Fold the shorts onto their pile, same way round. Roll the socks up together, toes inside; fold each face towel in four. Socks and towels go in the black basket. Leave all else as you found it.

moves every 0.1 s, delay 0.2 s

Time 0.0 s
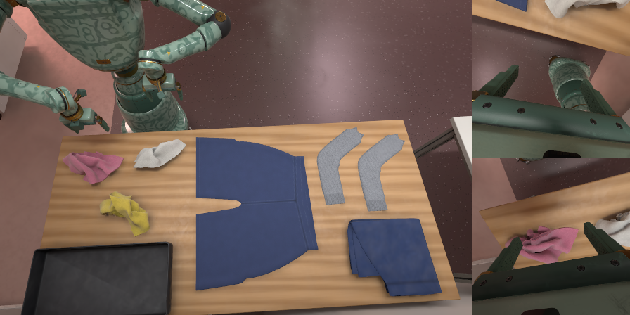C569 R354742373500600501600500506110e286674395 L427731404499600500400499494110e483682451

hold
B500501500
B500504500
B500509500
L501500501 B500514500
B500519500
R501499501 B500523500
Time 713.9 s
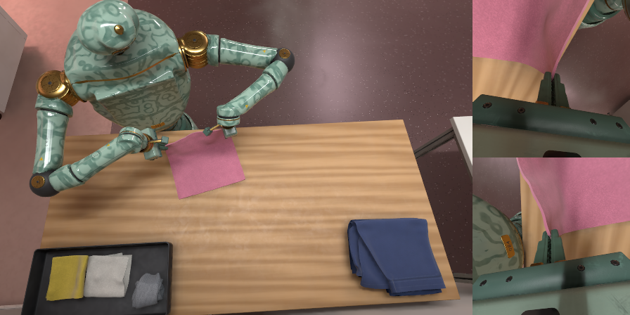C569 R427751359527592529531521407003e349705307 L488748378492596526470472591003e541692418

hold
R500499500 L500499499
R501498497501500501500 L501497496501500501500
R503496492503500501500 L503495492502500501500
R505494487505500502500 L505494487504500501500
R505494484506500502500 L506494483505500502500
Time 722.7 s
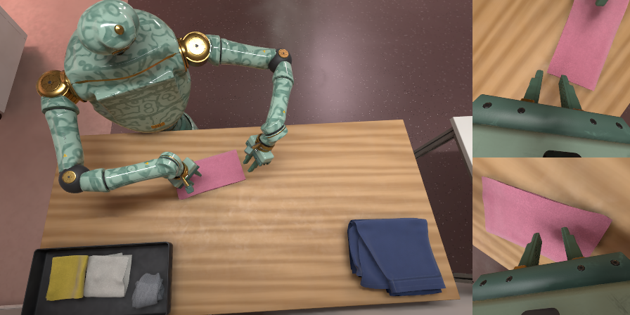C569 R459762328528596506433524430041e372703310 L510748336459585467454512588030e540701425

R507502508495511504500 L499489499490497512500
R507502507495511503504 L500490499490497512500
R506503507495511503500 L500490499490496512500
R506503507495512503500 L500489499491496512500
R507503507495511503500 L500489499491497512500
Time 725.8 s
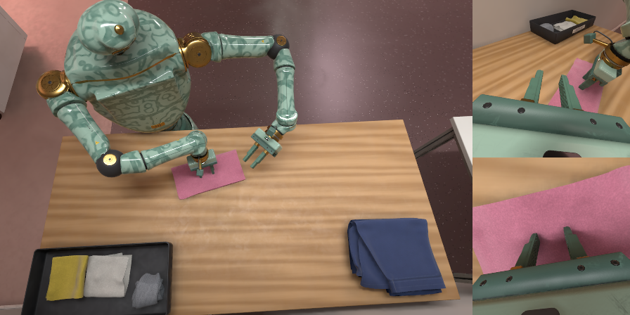C569 R468775337508597475405500468042e398704324 L510736334435534432433516573030e539700442

R500501500500500500496
hold
hold
hold
R499501500500500500493
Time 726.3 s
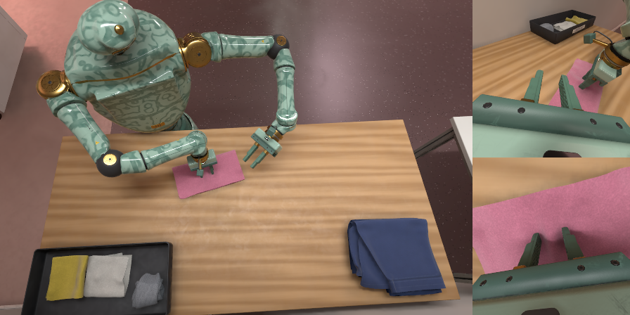C569 R468775337508597475405500468038e398704324 L509736334435534432433516573030e539700442

hold
hold
R500501500500500500495
hold
hold
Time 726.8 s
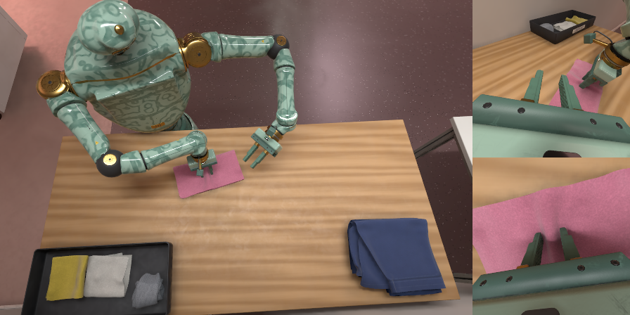C569 R468775337508597475405500468027e398704324 L510736334435534432433516573030e539700442

R499501500500500500494
hold
hold
R500501500500500500494
hold
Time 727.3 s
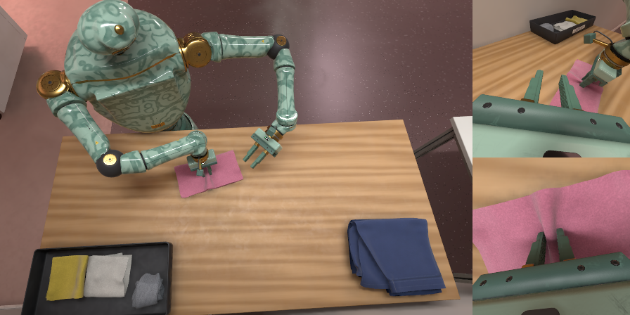C569 R468775337509597475405500468021e398704324 L510736334435534432433516573030e539700442

hold
R499501500500500500494
hold
hold
R500501500500500500494
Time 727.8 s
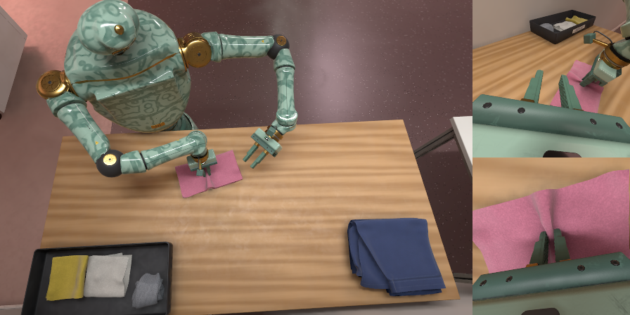C569 R468775337508596475405500468012e398704324 L509736334435534432433516573030e539700442

R500501500500500500494
R500501500500500500495
R500501500500500500495
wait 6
R500495501
R500487501
R500478500
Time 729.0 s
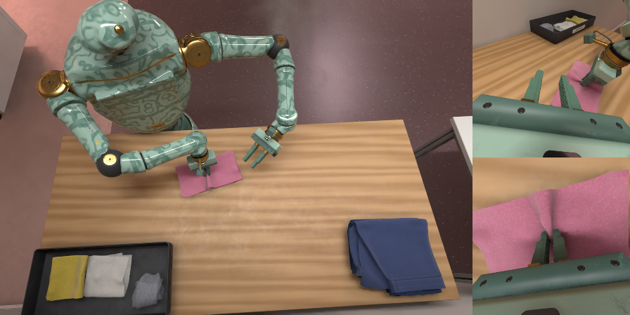C569 R468775337508597475405500469009e398704324 L509736334435534432433516573030e539700442

R499472500
R499470500e499484496
R500469500e499484497
R500469500
R499470501
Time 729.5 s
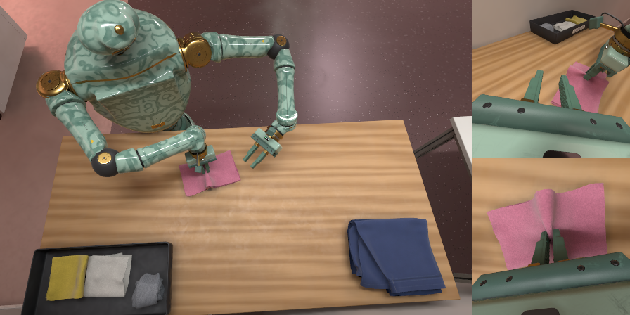C569 R468764337509596475405500468009e397697322 L510736334435534432433516573030e539700442

R499470501
R500470500
R500469500
R500470500
R500470500
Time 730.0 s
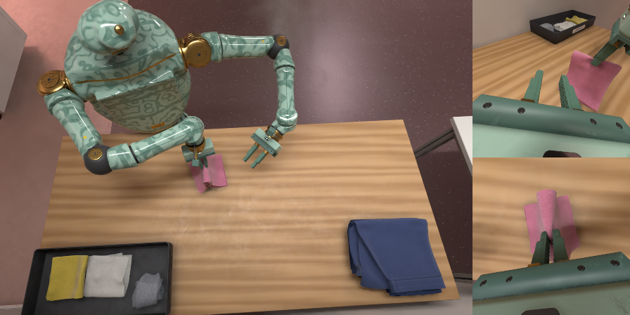C569 R468747337509596475405500468009e397687321 L510736334435534432433516573030e539700442

R499470500
R499470500
R500471500
R500477501
R500484501
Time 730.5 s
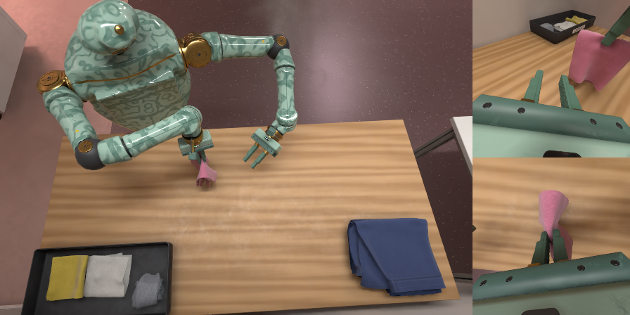C569 R468731337509597475405500468008e396677321 L510736334435534432433516573030e539700442

R500491500
R499497500
hold
hold
hold
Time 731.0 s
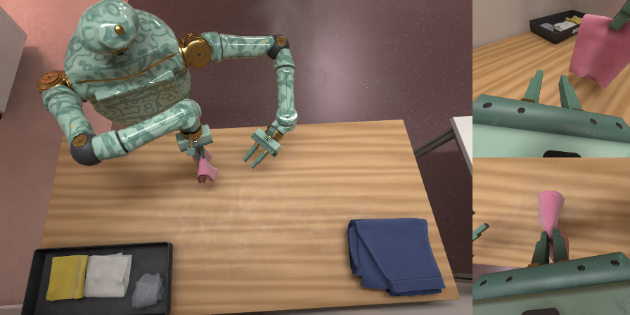C569 R468724337508597475405500468008e396672322 L510736334435534432433516573030e539700442

hold
hold
hold
hold
hold
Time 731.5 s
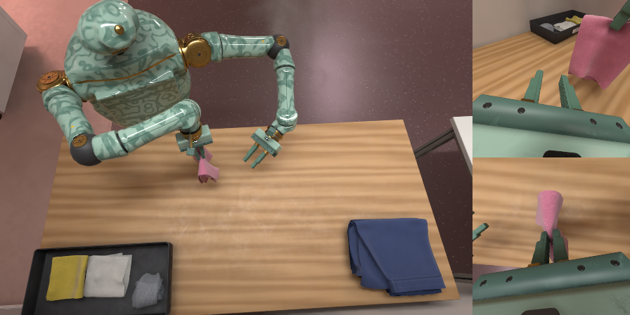C569 R468724337508597475405500468008e396672322 L510736334435534432433516573030e539700442

hold
hold
hold
hold
hold
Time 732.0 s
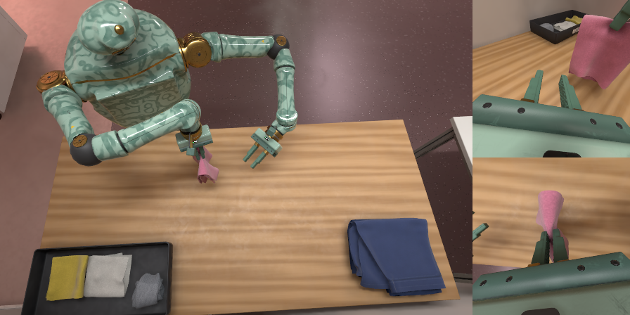C569 R468724337508597475405500468008e396672322 L510736334435534432433516573030e539700442

hold
hold
hold
hold
hold
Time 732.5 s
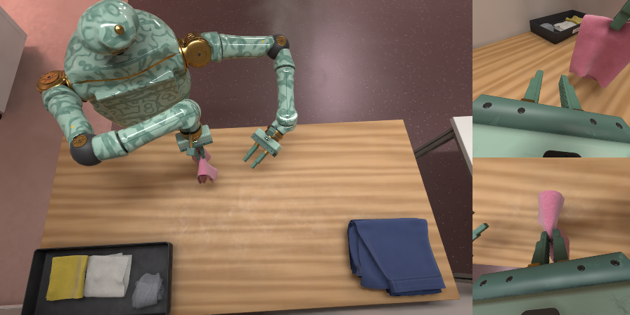C569 R468724337508597475405500468008e396672322 L510736334435534432433516573030e539700442

hold
hold
hold
hold
hold
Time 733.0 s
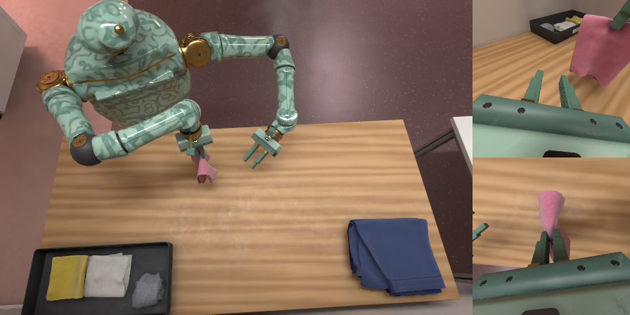C569 R468724337508597475405500468008e396672322 L510736334435534432433516573030e539700442

hold
hold
hold
hold
R499499500 B500501500
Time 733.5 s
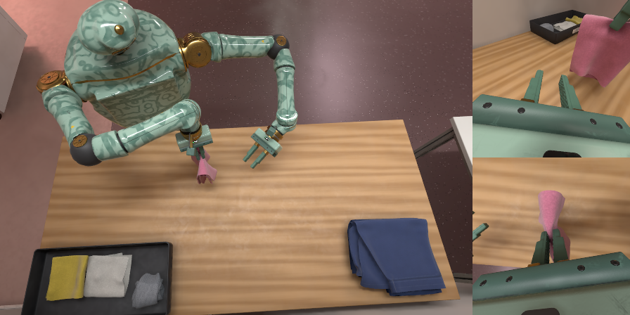C569 R468724337508597475405500468008e396672322 L510736334435534432433516573030e539700442

R497499500 B501503500
R495500500 B502504500
R493500500 B502506500
R491500500 B502508500
R490499500 B503509500
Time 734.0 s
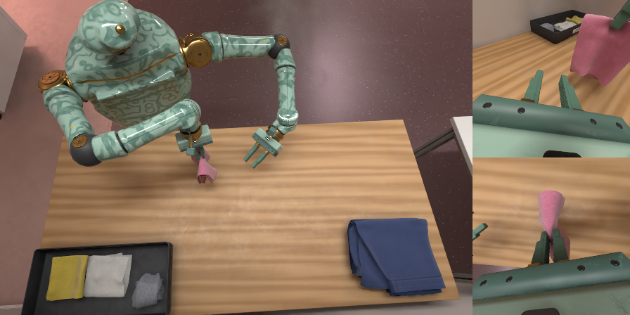C569 R468724337509597475405500468008e396672321 L511736334435534432433516573030e540700442

R489499500 B503510500
R487499499 B504512500
R486499500 B504513500
R485500500 B504514500
R483500500 B505515500
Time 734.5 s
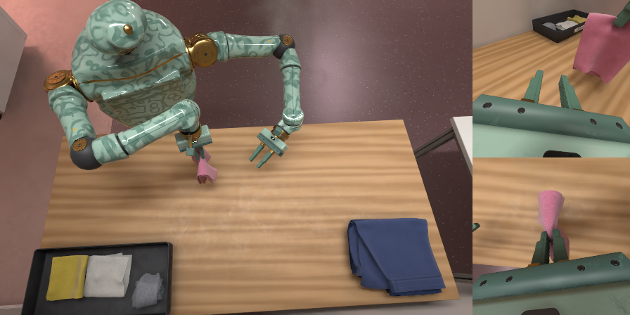C569 R467724337509596475405500468008e397672319 L516736334435534432433516573030e546700442

R484500500 B505516501
R484500499 B505516501
R483499499e487503493 B505516500
R483499500 B505515500
R483499499 B505515500
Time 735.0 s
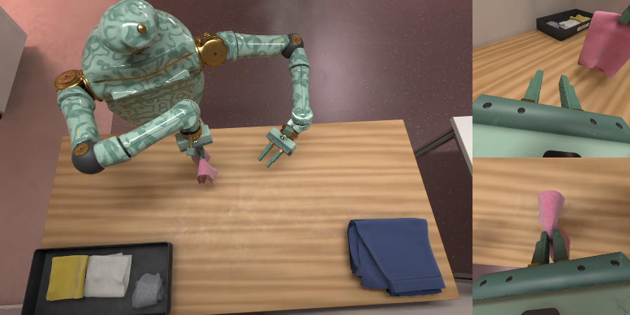C569 R468724337509597475405500468008e399671316 L524736335435534432433516573030e554700443

R484499499 B505515500
R485500500 B505515500
R486500500 B504514500
R487500500 B504512500
R487499500 B503511500
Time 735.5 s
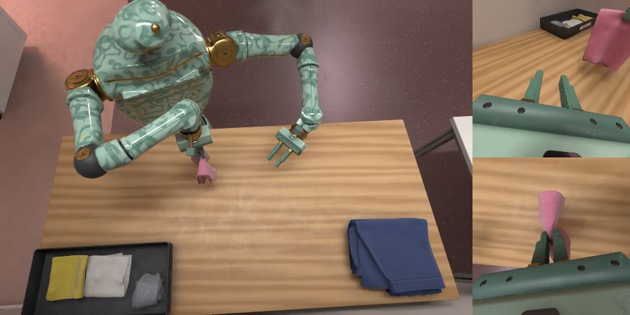C569 R468724337509597475405500468008e400672313 L533736336435534432433516573030e562700443

R489499499 B503510500
R491499500 B503509500
R492500500 B502507500
R494500500 B502505500
R495499501 B501503500
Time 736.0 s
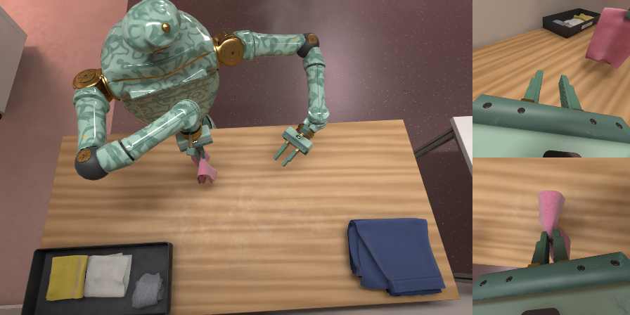C569 R468724337509597475405500468008e402672312 L539736336435534432433516573030e568700444

R498499500 B500502500
hold
hold
hold
hold
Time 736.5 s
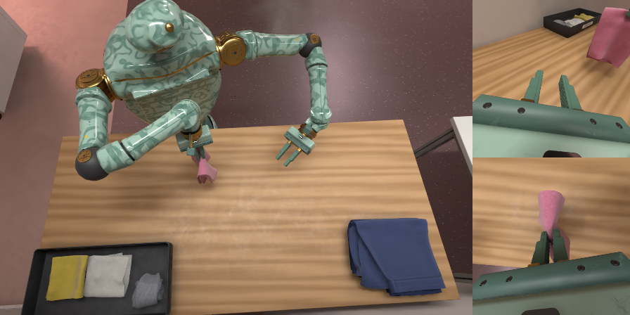C569 R468724337508597475405500468008e402672312 L541736336435534432433516573030e570700444

hold
hold
hold
hold
hold
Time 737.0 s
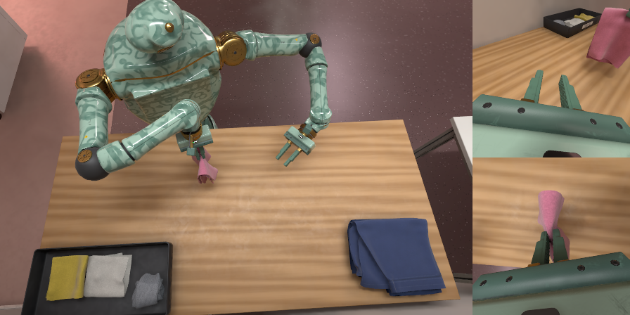C569 R468724337508597475405500468008e402672312 L541736336435534432433516573030e570700444

hold
hold
hold
hold
hold
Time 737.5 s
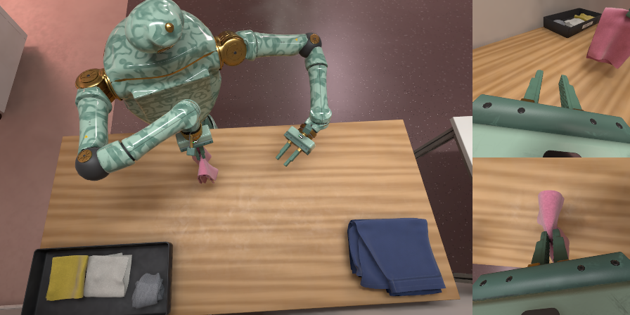C569 R468724337508597475405500468008e402672312 L541736336435534432433516573030e570700444

hold
hold
hold
hold
hold
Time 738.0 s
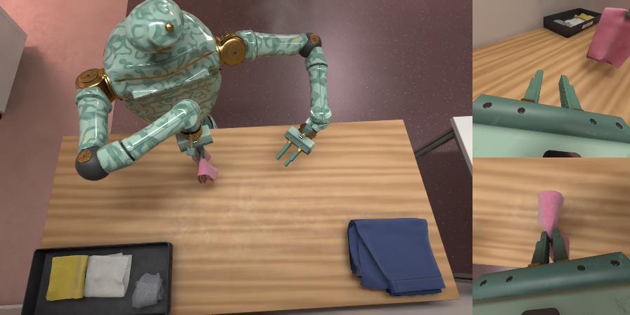C569 R468724337508597475405500468008e402672312 L541736336435534432433516573030e570700444

hold
hold
R492498494
R484496486500501501500
R476495477500502501500
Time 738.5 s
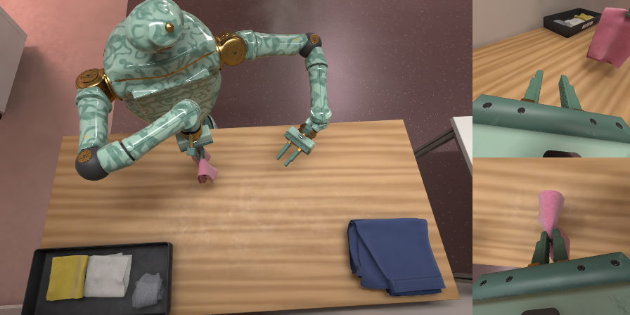C569 R468724337508597475405500468008e402672312 L541736336435534432433516573030e570700444

R471494472499503502500
R468494470499503502500
R468494470499503502500
R469494470500503502500
R469494470500503502500
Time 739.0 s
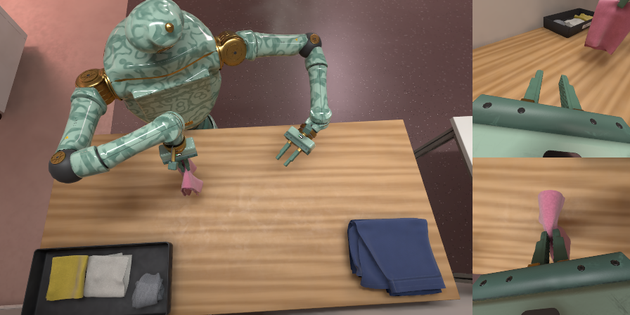C569 R454721323505597475404498472008e386670309 L541736336435534432433516573030e570700444

R470495469499503502500
R469495469499503502500
R469496469499503502500
R470497469499503502500
R471498468499503502500
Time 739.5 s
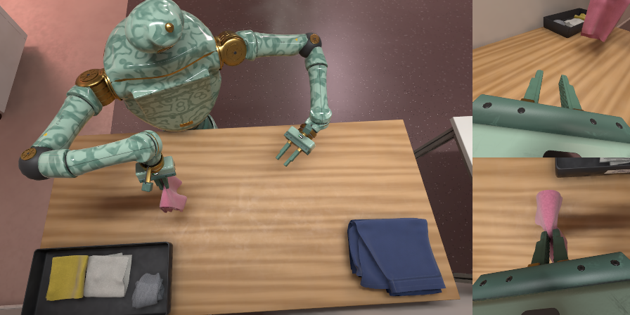C569 R437719306502597474403495476008e366669311 L541736336435534432433516573030e570700444

R471499468499503503500
R471499467499503503500
R471499466499503503500
R472499465499503504500
R473499465499504504500
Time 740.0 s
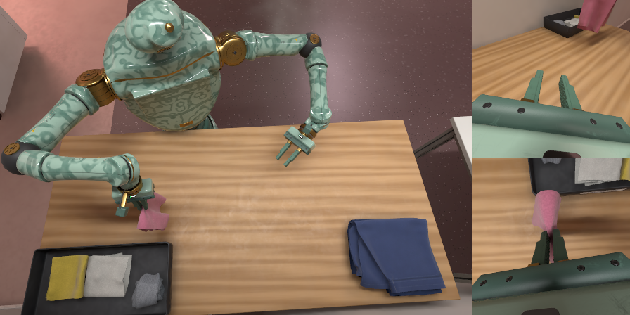C569 R422718289497596474402491481008e353670315 L541736336435534432433516573030e570700444

R473499465499504504500
R473499464499503504500
R473499464499503504500
R473499465498503504500
R472499467498503504500
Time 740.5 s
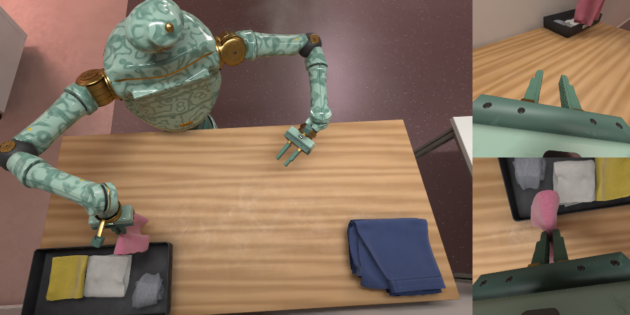C569 R407718269489596474402485487008e349670317 L541736336435534432433516573030e570700444

R472499468499503504500
R471499470499503504500
R470500471499503505500
R467501474499502507500
R465502476498501508500
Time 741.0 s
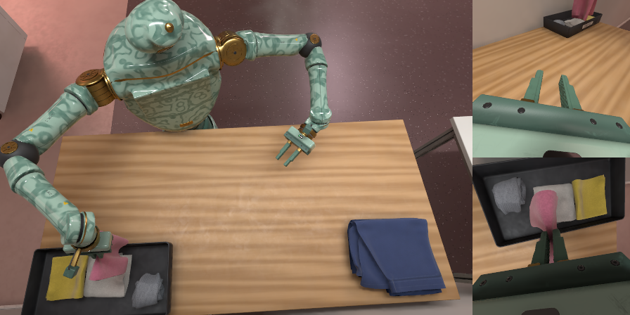C569 R392719252481595474403478492008e349670316 L541736336435534432433516573030e570700444

R464506479498501510500
R463509481499500511500
R470509485499500509500
R479507491499500506500
R490503496499500504500
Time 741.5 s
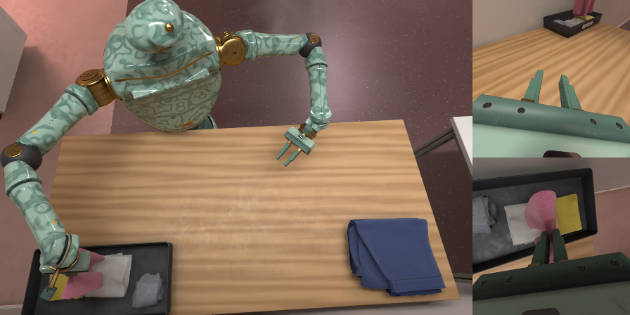C569 R373722240466590473407463494008e351671315 L541736336435534432433516573030e570700444

R497500499
hold
hold
hold
hold
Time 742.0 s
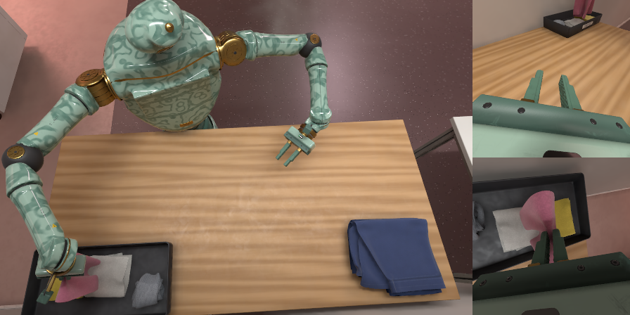C569 R369723238462588472409459494008e351672315 L541736336435534432433516573030e570700444

hold
hold
hold
hold
hold
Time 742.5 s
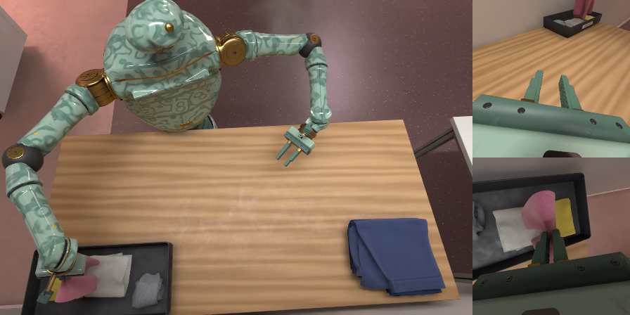C569 R369723238462588472409459494008e351672315 L541736336435534432433516573030e570700444

hold
hold
hold
hold
hold
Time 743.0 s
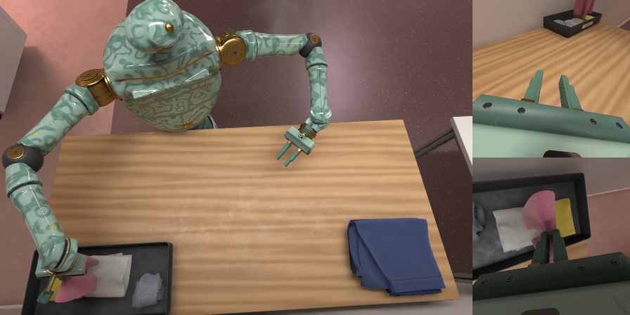C569 R369723238462588472409459494008e351672315 L541736336435534432433516573030e570700444

hold
hold
hold
hold
hold
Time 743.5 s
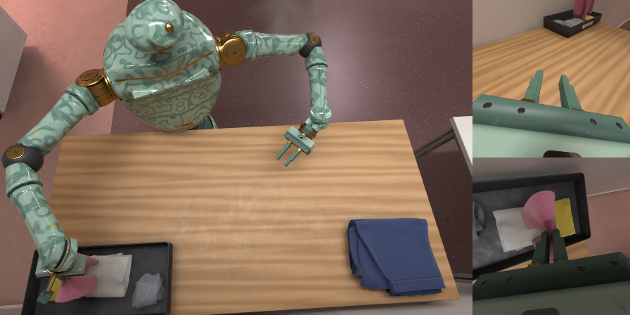C569 R369723238462588472409459494008e351672315 L541736336435534432433516573030e570700444

hold
hold
hold
hold
hold
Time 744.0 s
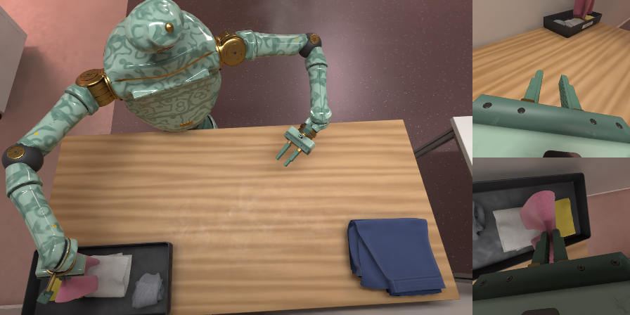C569 R369723238462588472409459494008e351672315 L541736336435534432433516573030e570700444

hold
hold
hold
hold
R496501499500500502500
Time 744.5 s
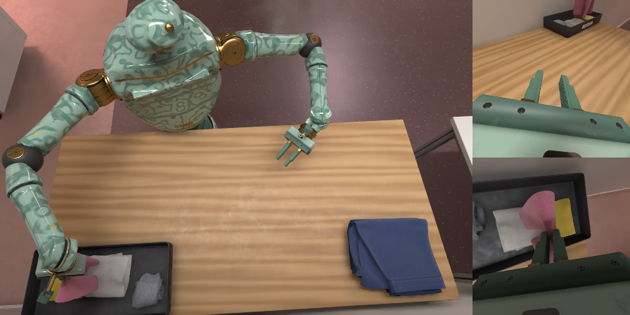C569 R369723238462588472409459494008e351672315 L541736336435534432433516573030e570700444

R491502498500500503500
R487505497499500505500
R485507497499500506500
R485509498499500506500
R485510499500500507500
R486511500500500507500
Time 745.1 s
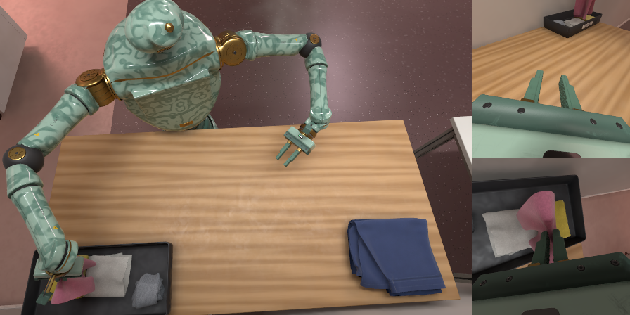C569 R364725236457586471412454494008e351673315 L541736336435534432433516573030e570700444

R488511500499500506500
R494510500499500505500
R502508500500500504500
R510506501500500503500
R515504501500500502500
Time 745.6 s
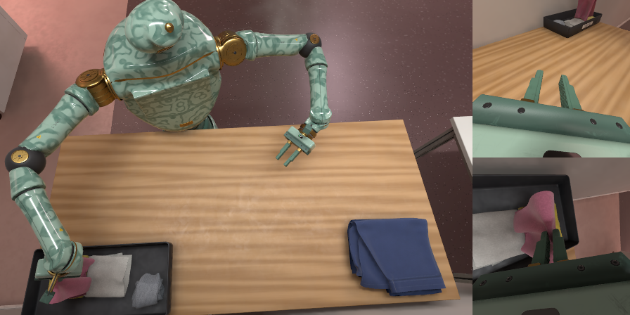C569 R358731236448580471417444495008e351676314 L541736336435534432433516573030e570700444

R518504502500500502500
R520504502500500503500
R519505502
R517505501499500502500
R516505501
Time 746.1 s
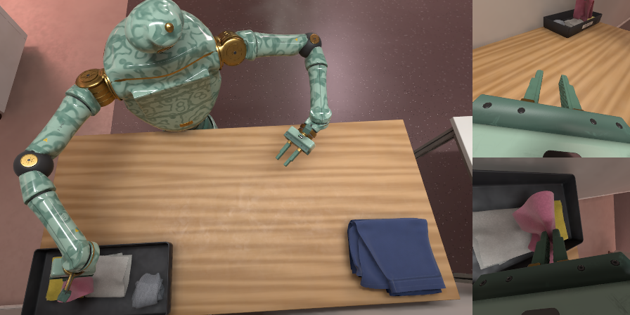C569 R366735236444578471420440495008e357677312 L541736336435534432433516573030e570700444

R515506501500500502500
R516507502
R515507501500500502500
R512505501
R508503501
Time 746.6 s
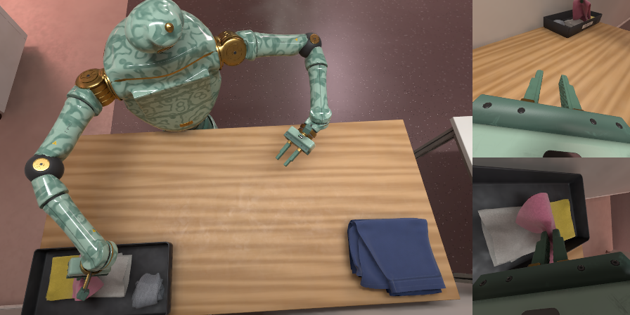C569 R375738237442576470422438495008e364679310 L541736336435534432433516573030e570700444

hold
R501500501
hold
hold
hold
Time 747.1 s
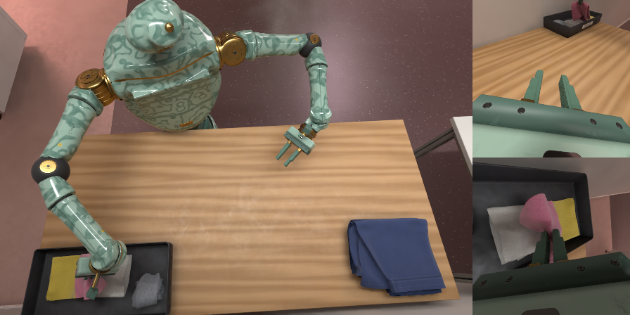C569 R379740237441575470422437495008e367680309 L541736336435534432433516573030e570700444

hold
R499498500
R496493500500500498500
R492487500500500495500
R486482500500500493500
R481480500501501491500
R479482500501501489500
R477485499500500488500
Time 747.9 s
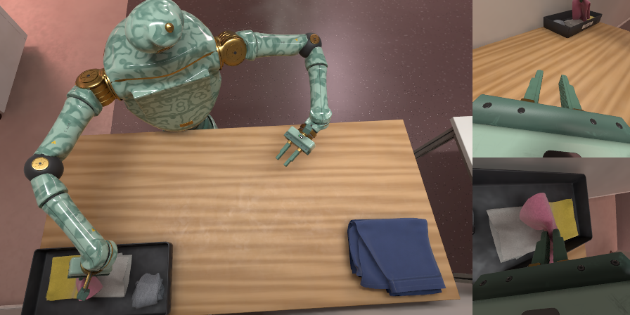C569 R375735237446579470418442495008e362677310 L541736336435534432433516573030e570700444

R475489499500500488500
R473490499501500487500
R472492499501500487500
R471494499501500487500
R471497499500500488500
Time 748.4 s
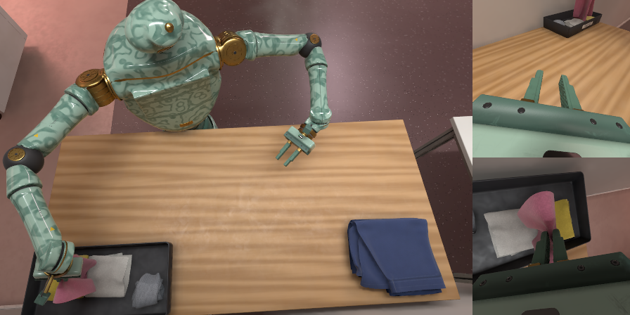C569 R363728236464589472408461494008e348675316 L541736336435534432433516573030e570700444

R471499499500500490500
R471501499500500491500
R471502499500500491500
R471504499500500491500
R473505499501500492500
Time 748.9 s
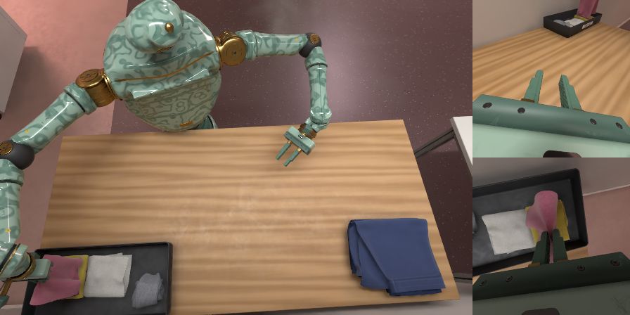C569 R349727235482595473402479494008e339678320 L541736336435534432433516573030e570700444

R477505499501500494500
R485504499500500496500
R492502500
R497500501500500499500
hold
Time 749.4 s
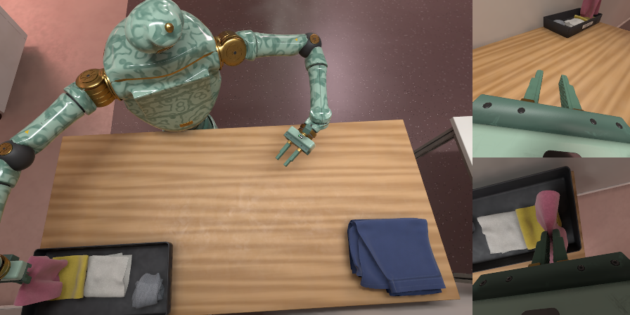C569 R335729234496597474400494494008e338680321 L541736336435534432433516573030e570700444

hold
hold
hold
hold
hold
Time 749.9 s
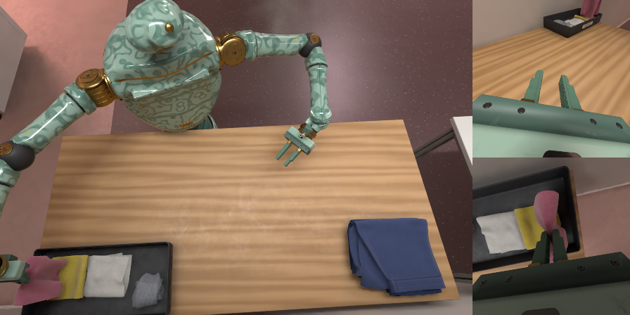C569 R334730234496597474400495494008e338680321 L541736336435534432433516573030e570700444

hold
hold
hold
hold
hold
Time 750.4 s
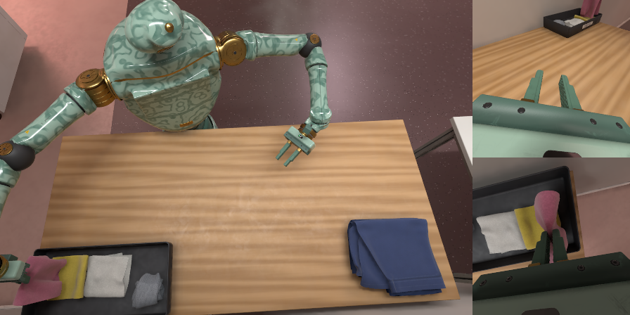C569 R334730234496597474400495494008e338680321 L541736336435534432433516573030e570700444

hold
hold
hold
hold
hold
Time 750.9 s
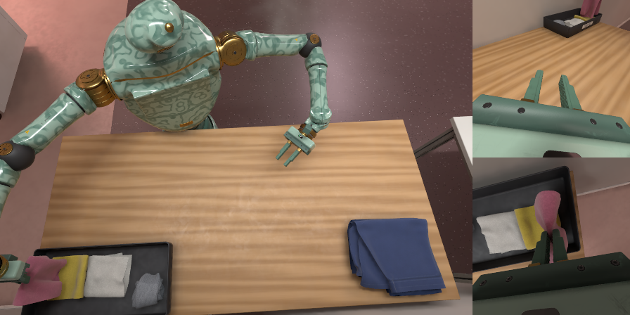C569 R334730234496597474400495494008e338680321 L541736336435534432433516573030e570700444

hold
R502504501
R504509501
R507512501500500501500
R510512501
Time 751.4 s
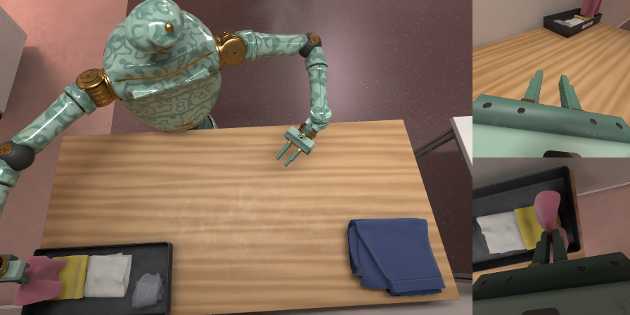C569 R335730234496597474400495494008e337681321 L541736336435534432433516573030e570700444

R512509501499500502500
R514505501499500503500
R516503501500500504500
R519502501500500504500
R519502502500500504500
